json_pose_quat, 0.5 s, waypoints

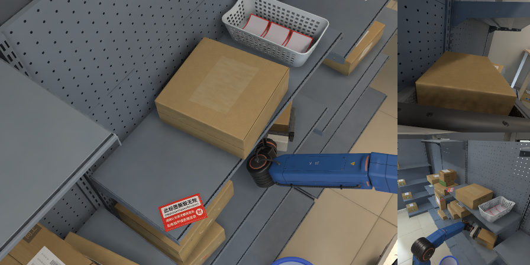R 980 -89 945, 42 -89 -18, -90 -43 -1, 128. Camera 505 724 2279, 40 -37 -84, -79 -61 -11
{"arm": {"position": [0.980, -0.089, 0.945], "rotation": [0.340, 0.647, -0.411, 0.544], "gripper": 0.128}}

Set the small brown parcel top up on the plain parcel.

{"arm": {"position": [0.981, -0.089, 0.945], "rotation": [0.340, 0.649, -0.410, 0.543], "gripper": 0.120}}
